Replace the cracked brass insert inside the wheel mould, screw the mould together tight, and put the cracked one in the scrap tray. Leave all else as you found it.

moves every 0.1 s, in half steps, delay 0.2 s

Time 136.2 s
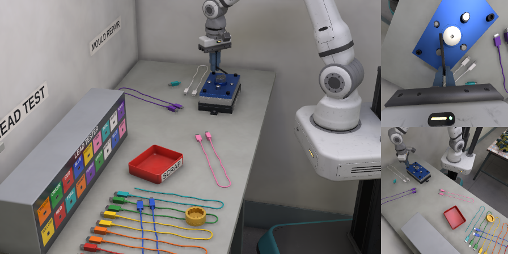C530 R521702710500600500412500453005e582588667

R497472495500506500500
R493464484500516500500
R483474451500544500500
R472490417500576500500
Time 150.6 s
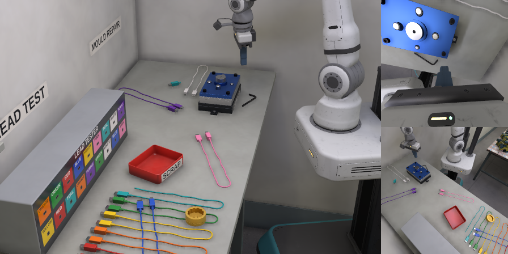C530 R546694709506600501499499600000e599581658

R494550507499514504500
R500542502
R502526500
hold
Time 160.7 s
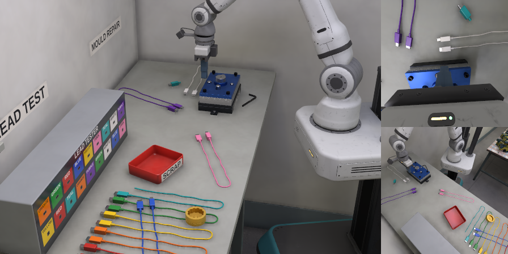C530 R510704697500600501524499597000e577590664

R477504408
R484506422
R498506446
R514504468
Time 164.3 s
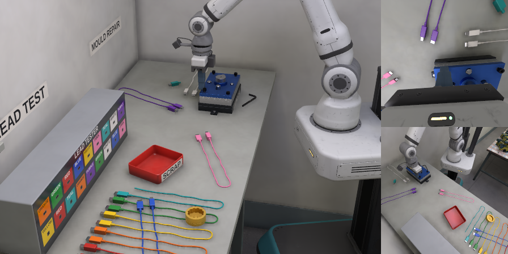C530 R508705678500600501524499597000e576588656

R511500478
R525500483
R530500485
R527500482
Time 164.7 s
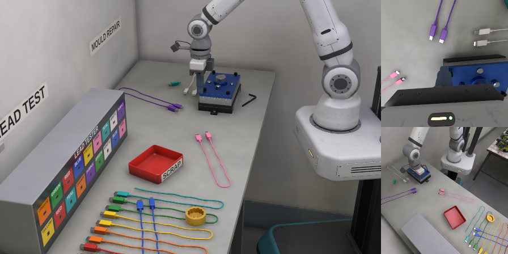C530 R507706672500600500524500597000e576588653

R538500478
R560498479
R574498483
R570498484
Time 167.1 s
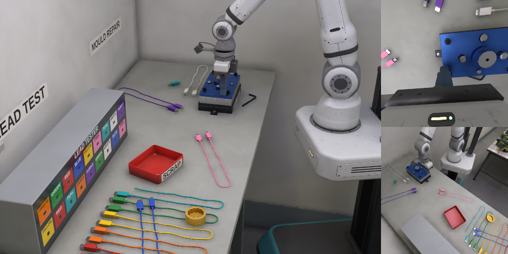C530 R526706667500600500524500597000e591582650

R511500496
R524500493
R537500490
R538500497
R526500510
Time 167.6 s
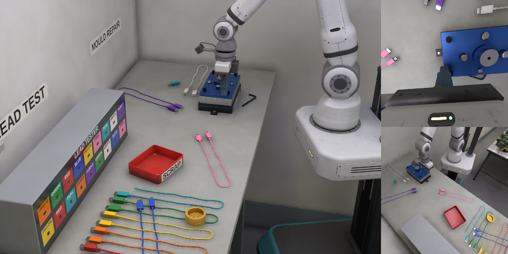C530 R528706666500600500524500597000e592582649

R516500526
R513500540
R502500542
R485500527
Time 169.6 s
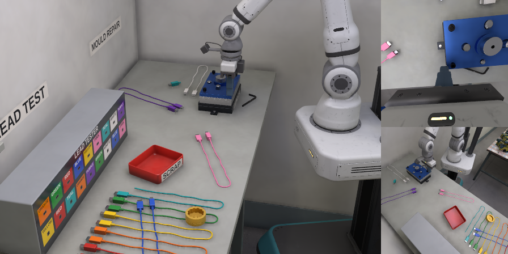C530 R532703664500600500524500597000e597581647

R500496500
hold
hold
R496492518500486500540
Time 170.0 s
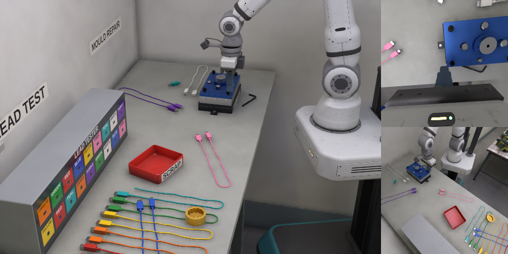C530 R531701664500600500524500597000e599580647

R491482539500468500540
R485472564500448500540
R481464580500434500540
R478460591500424500540
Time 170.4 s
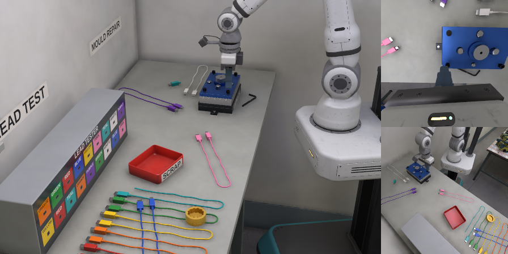C530 R530698669500600500509500600002e599580648

R478464591500424500540
R483490572500442500532
R489522545500462500500
R495552519502482500500
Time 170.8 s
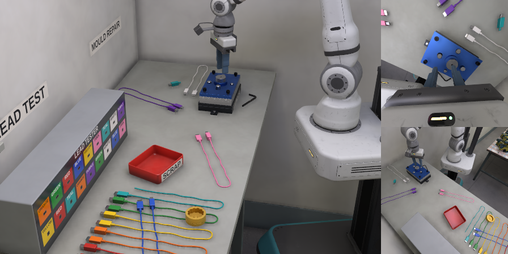C530 R526691687500600500459500591038e596581652

R499566506502494500500
R500558500
R500540498
R500520498
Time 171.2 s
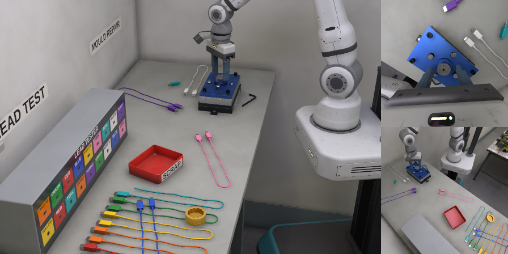C530 R525701691500600500448500586057e589584657

hold
hold
hold
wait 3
R502500499500500500479
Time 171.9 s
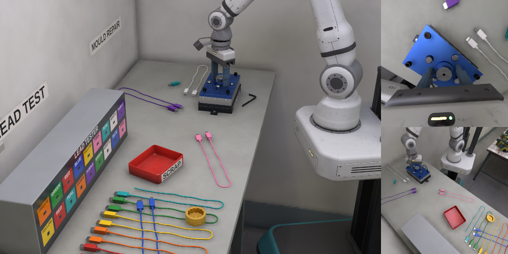C530 R525705691500600500448500586057e586585659

hold
hold
hold
hold
hold
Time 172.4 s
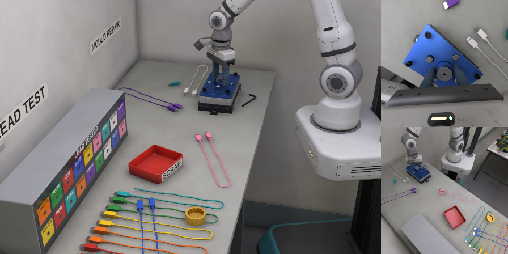C530 R525705691500600500448500586046e586585659

hold
R500498498
R500494498
R500490500
R500486500
R500484500
R500484500
R500486500
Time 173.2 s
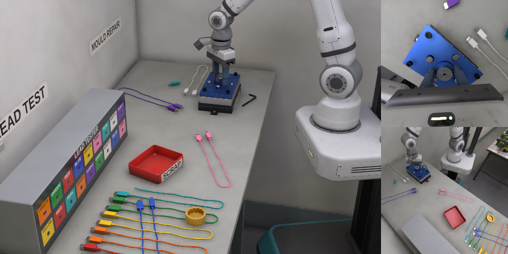C530 R525705691500600500448500586046e587584658

hold
hold
hold
R500472500
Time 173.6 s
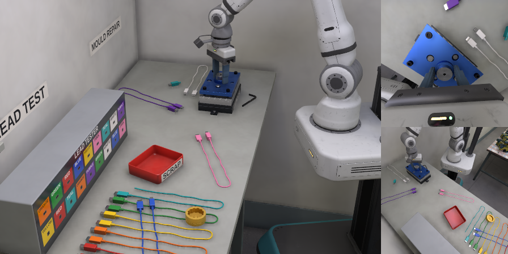C530 R525703691500600500448500586046e588584658

R500448500
R500428500
R501418496
R503424488
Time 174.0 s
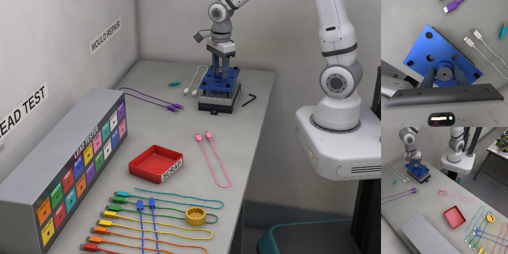C530 R525697691500600500448500586046e590583657

R506438475
R512466447
R517486420
R525504393
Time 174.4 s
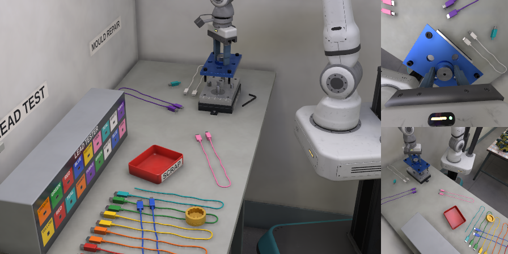C530 R526683687500600500448500586046e598581652

R527512379
R528516373
R528516373
R529516377
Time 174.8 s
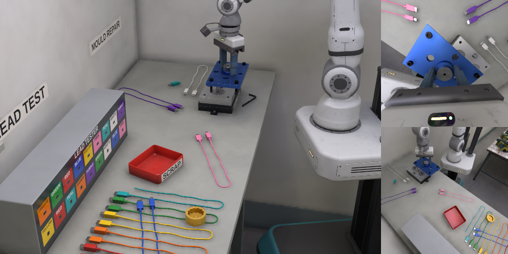C530 R531685665500600501448499586046e607579645

R528518383
R520528408
R512540439
R507554469
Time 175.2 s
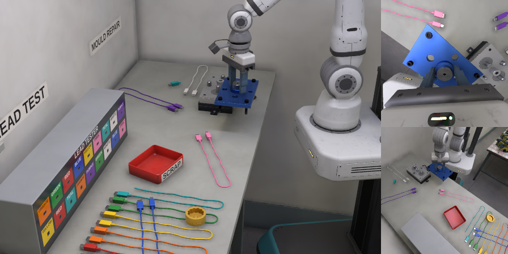C530 R536690640500600501448499586046e613578642

R503564486
R503572497
R500572500
R502564500
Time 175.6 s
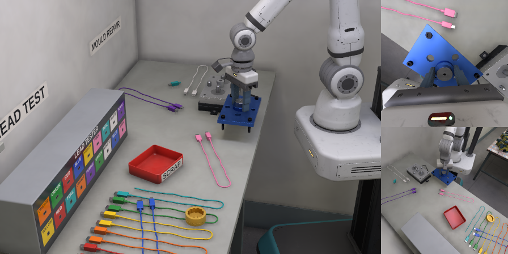C530 R538703634500600500448500586046e606579641

R502554500
R502538500
R500522500
R500506500
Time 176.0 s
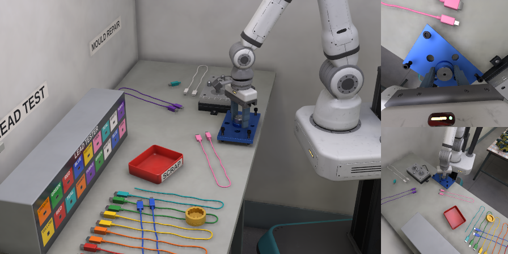C530 R538717634500600500448500586046e592582640

R500498500
hold
hold
R500502500500500500510
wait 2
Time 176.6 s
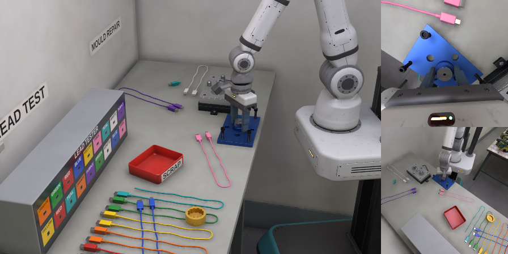C530 R538719634500600500448500586046e588583639

hold
hold
hold
R502486500
R502462500
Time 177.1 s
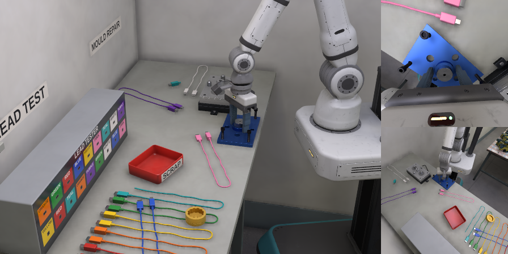C530 R538719634500600500448500586056e588583639

R500438502500502500500
R498426508500508500500
R494434523500526500500
R489450545500552500500
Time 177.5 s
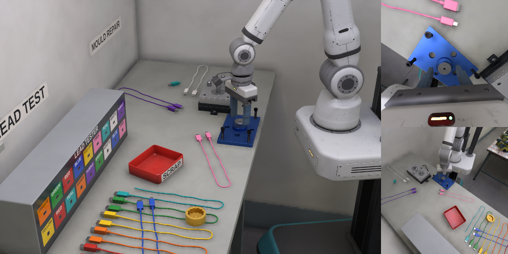C530 R538710634500600500449500586056e595581640

R484470566500580500500
R480486584500600500500
R480494594500612498500
R478496600502614499500
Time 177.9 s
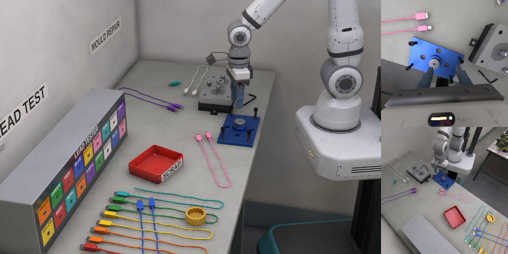C530 R535701644499600499490500600056e604579642

R478496600502616499500
R479496598502616500500
R479496598502616500500
R479496598502614500500
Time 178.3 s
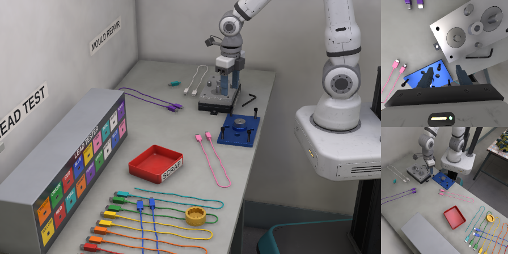C530 R531700665500600499567500575056e599580647

R480498594502610500500
R480502586500602498500
R485510564500576498500
R492522535502542500500
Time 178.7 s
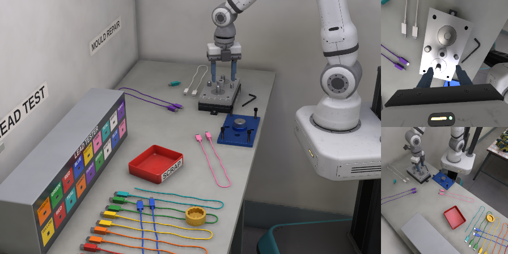C530 R527699685500600500600500504056e593582653

R499522512502516500500
R500512502
hold
hold
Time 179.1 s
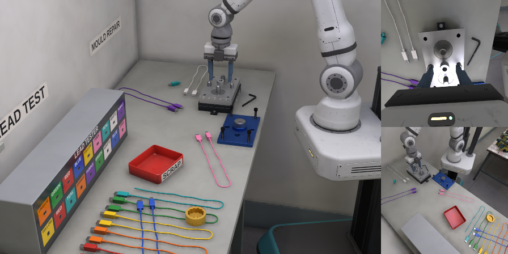C530 R525703691500600500597500476056e588584658

hold
R500500500500500500482
hold
hold
hold
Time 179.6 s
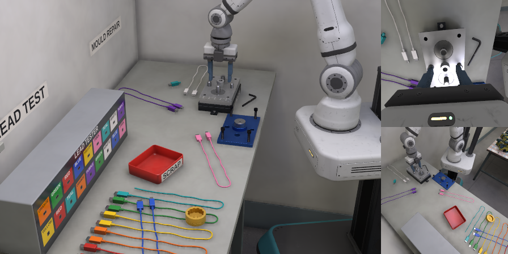C530 R525703691500600500597500476054e587584658

hold
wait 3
R500512500
R500524500
R500526500
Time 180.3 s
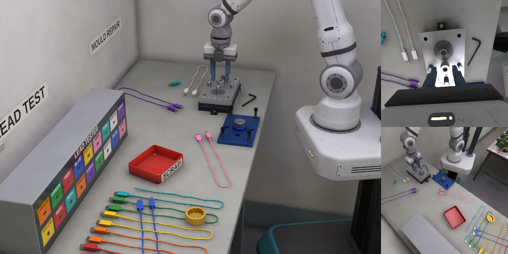C530 R525703691500600500597500476038e587584658

R502520499
R502512499
hold
hold
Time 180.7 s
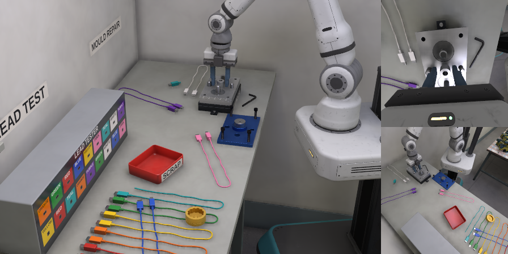C530 R525708691500600500597500476038e585585660

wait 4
R500500500500500500477
R502500500
hold
hold
hold
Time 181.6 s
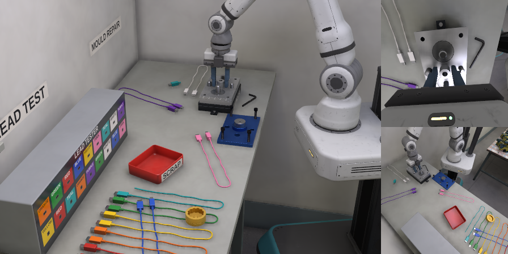C530 R525709691500600500597500476029e584586660

R500498500500500500500
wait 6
R500492500
R500488500
R500484500
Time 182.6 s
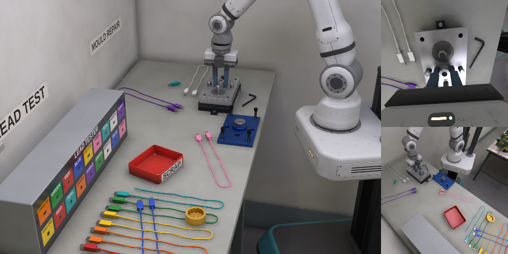C530 R525709691500600500597500476026e585585660

R500480500
R500478500
R500478500
R500468500
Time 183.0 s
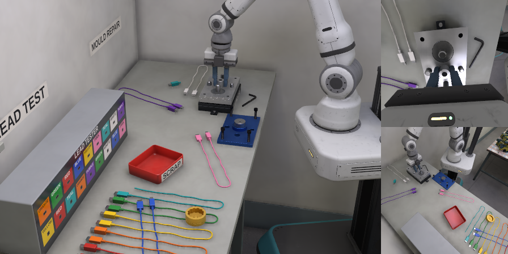C530 R525708691500600500597500476026e585585659

R502464500
R502460500
R500460500
R500450500
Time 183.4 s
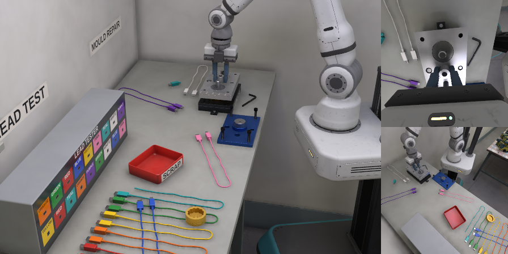C530 R525703691500600500597500476026e588584658

R502444500
R507446506
R511456513
R521468525
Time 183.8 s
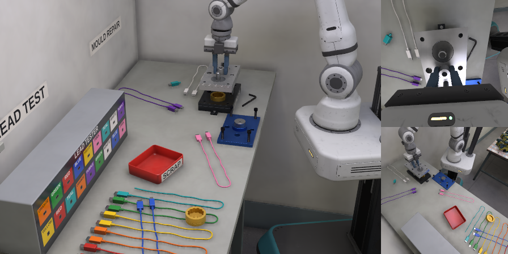C530 R525695691500600500597500476026e592582656

R532480540
R547498561
R560512576
R568520584
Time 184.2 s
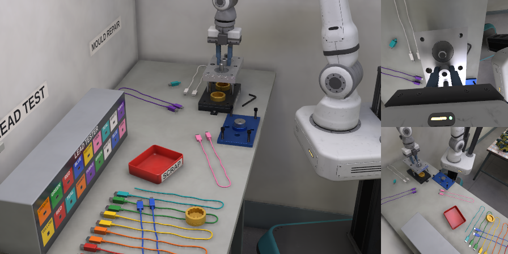C530 R529690696500600500597500476026e596581655

R569518588
R569520588
R568520588500498500500
R565520583
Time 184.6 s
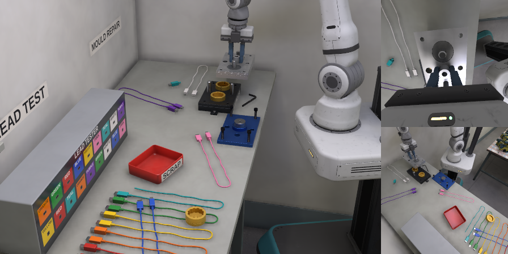C530 R542694713500600500597500476026e598582661

R558520575
R542522555
R527528535
R513534515
